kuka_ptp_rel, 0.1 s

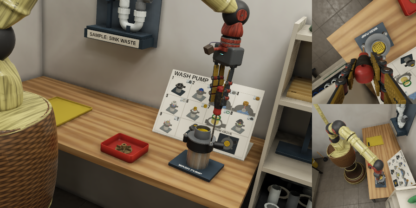R joints 53 31 22 67 0 60 -15, 455 -563 301, -1 0 -100, 62 79 0, 30. Torso joints 309. Base. Camera -635 -738 666, 88 32 -36, 38 -92 11

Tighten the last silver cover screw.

PTP_REL {A1 -0.01, A2 -0.10, A3 0.05, A4 0.13, A5 0.04, A6 -0.12, A7 -12.58}
GRIP(21.2)
